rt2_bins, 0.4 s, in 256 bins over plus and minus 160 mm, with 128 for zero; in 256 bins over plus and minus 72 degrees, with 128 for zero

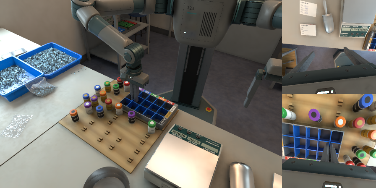R 534 -203 35, 0 0 -100, -24 -97 0, 3. L 608 310 237, 0 0 -100, 0 -100 0, 128. Base. Camera 1166 76 689, -69 -27 -67, -36 93 0

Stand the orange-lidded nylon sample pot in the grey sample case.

0 128 128 135 128 128 128 211 128 128 128 128 128 128 0 128 128 128
